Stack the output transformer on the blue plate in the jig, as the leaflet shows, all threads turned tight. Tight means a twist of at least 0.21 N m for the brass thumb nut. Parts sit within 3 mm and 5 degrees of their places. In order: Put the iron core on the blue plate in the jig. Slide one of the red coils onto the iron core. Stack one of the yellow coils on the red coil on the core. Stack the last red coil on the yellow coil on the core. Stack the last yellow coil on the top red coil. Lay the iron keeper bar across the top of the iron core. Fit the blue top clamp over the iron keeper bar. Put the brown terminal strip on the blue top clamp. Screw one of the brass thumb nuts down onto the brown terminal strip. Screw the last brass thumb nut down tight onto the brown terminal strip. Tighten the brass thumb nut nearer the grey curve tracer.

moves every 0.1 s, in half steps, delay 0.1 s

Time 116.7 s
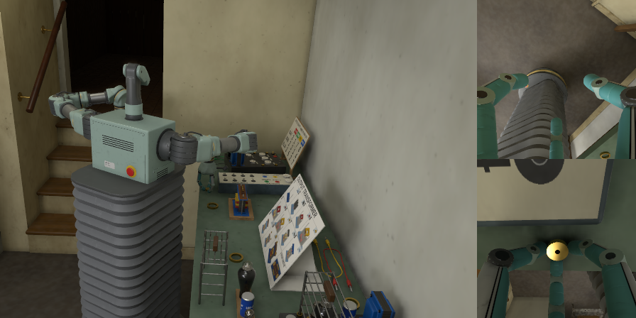C521 R478729726500600500457500410023t500478647i521512647m490506647e521646675 L363683757500600501545499589081t500548646i542475646m458476647e302633723

Rt500509496i488493494m510494494
Rm509495495
Ri489492495
Rm509496495
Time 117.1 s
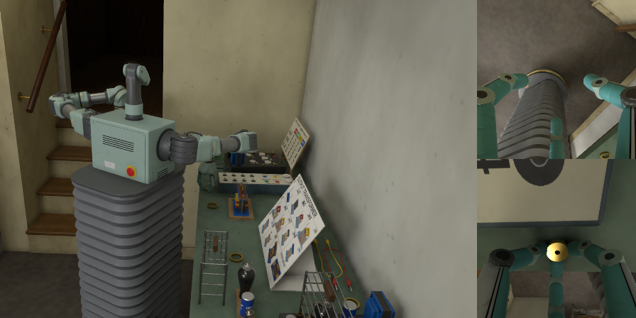C521 R478729726500600500457500410021t500479646i519512646m490505646e521646675 L363683757500600500545499589081t500548646i542475646m458476647e302633723

hold
hold
R495494497
R489492496
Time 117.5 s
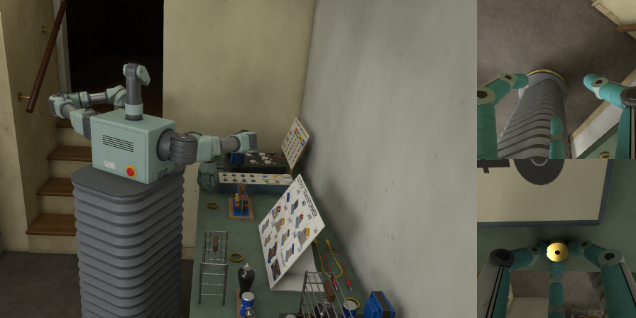C521 R478729726500600500457500410021t500479646i520512646m490505646e521646675 L363683757500600501545499589081t500548646i542475646m458476647e302633723

R483494496
R483498496t500506498i492494497m507497497
R488502495t500502499i497498499m502499499
Rt500499500i501500500m499500500
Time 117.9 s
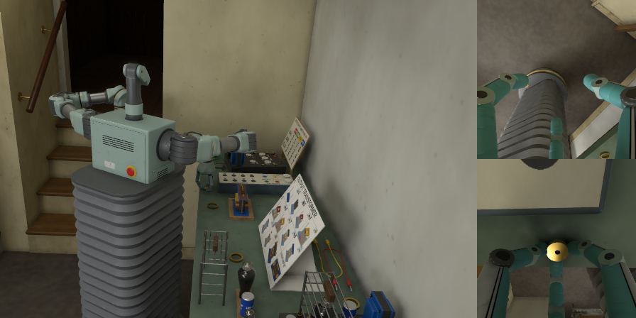C521 R475729726500600500457500410021t500479646i520512647m490505646e520647676 L363683757500600501545499589081t500548646i542475646m458476647e302633723

Rt500498500i502501500m498501500
Rt500497500i503502500m497502500
Rt500496500i504502500m496502500
Rt500494500i506504500m488507500
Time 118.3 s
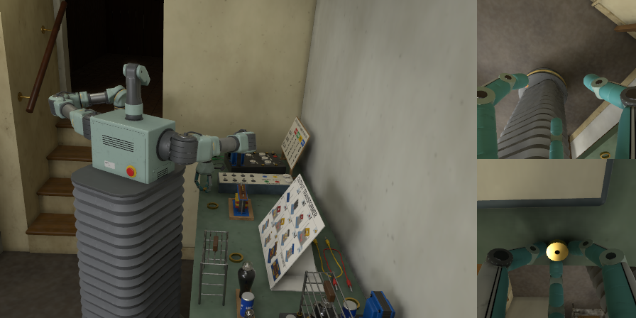C521 R475729726500600500457500410026t500476646i522513647m488507646e520647676 L363683757500600501545499589081t500548646i542475646m458476647e302633723

Rt500497500i506504500m489507500
Ri506503500
hold
R503498497i503501500
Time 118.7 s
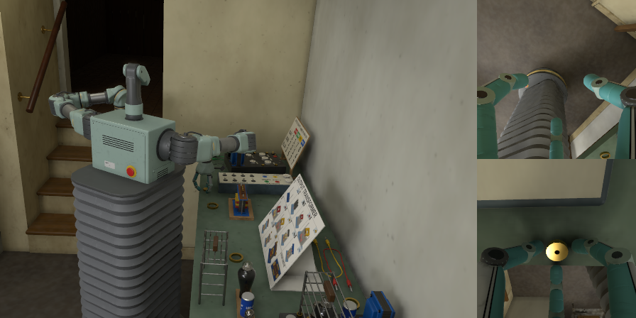C521 R475729726500600500457500410041t500472646i527516646m478513646e520647676 L363683757500600501545499589081t500548646i542475646m458476647e302633723

R510498497
R517498496t500504500i498499500m503498500
Rt500505500i497498500
Rm504498500
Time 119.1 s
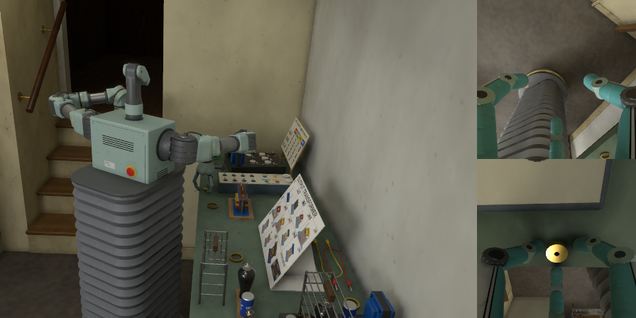C521 R476729726500600500457500410041t500474646i529517646m477513646e521647676 L363683757500600501545499589081t500548646i542475646m458476647e302633723

Rt500504500i497498500m504498500
Rt500504500i497498500
Rt500504500i497498500m504498500
Rt500505500i497498500m504498500
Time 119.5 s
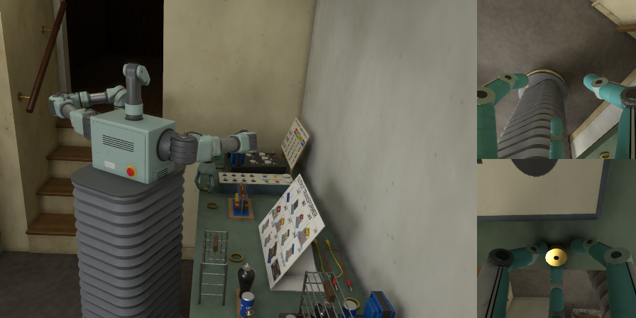C521 R477729726500600500457500410032t500479647i525514646m481511646e521647675 L363683757500600501545499589081t500548646i542475646m458476647e302633723

R502498496t500505500i497498500m504498500
Rt500499500i497498500m500499500
Rt500499500i497498501m499500500
Ri496498501
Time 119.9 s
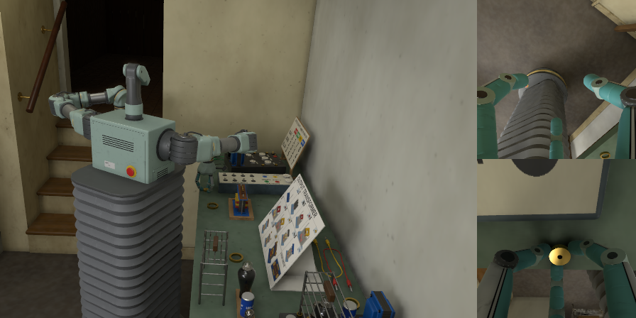C521 R477729726500600500457500410026t500481647i522513646m483510647e521647675 L363683757500600501545499589081t500548646i542475646m458476647e302633723

Ri496498500
Rt500502499i498499499m503499499
Rt500505498i494497497m507496497
Rt500509496i490495495m511494495
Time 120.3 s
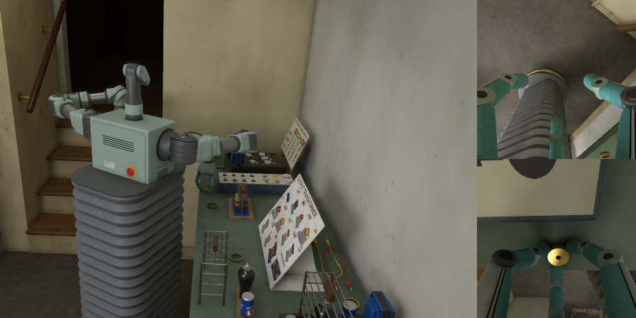C521 R477729726500600500457500410025t500481647i520511647m483510647e521647675 L363683757500600501545499589081t500548646i542475646m458476647e302633723

Ri489494495m511493495
Rm511494495
hold
hold
R500476497500498500500
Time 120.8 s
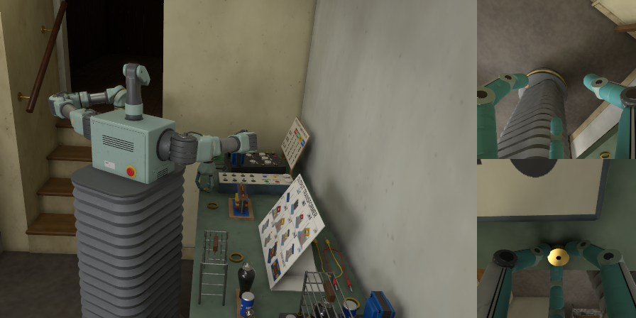C521 R477729726500600500457500410023t500483646i519511646m484509646e521647675 L363683757500600500545499589081t500548646i542475646m458476647e302633723

R502454496500494500500
R508418494500482500500
R515396487500468500500
R526384481500446500500
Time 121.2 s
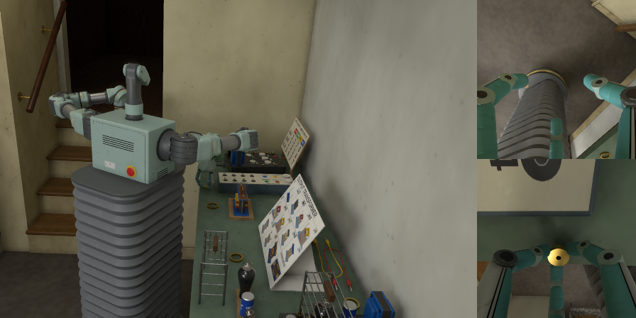C521 R477724726500600500460500409022t500483646i519511646m484509646e522643675 L363683757500600500545500589081t500548646i542475646m458476647e302633723

R535388473500424500500
R544412469500406500500
R549440465500394500500
R553466464500388500500
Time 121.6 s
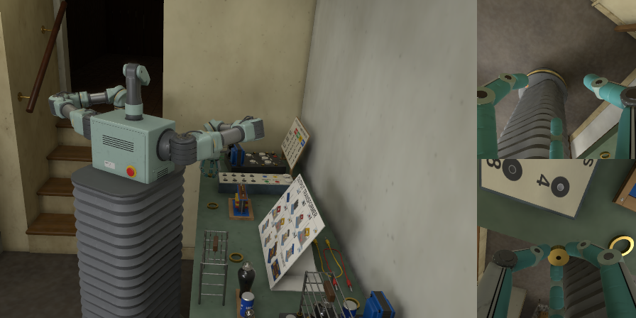C521 R483705722500600500503500400022t500483646i519511646m484509646e528626669 L363683757500600501545499589081t500548646i542475646m458476647e302633723

R553480464500386500500
R555486462500386500500
R552486462500384500500
R552486462500384500500
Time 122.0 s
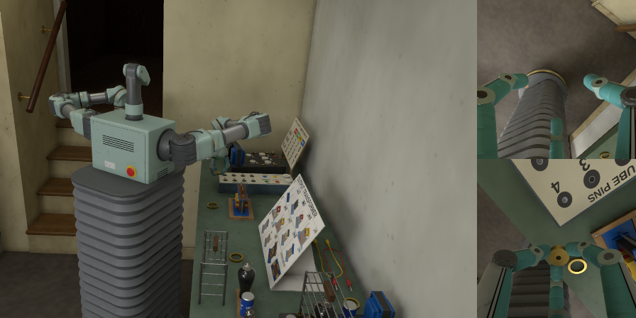C521 R492701716500600500563500422022t500483646i519511646m484509646e534621661 L363683757500600500545499589081t500548646i542475646m458476647e302633723

R552486462500384500500
R553486464500386500500
R553486464500386500500
R553486464500384500500
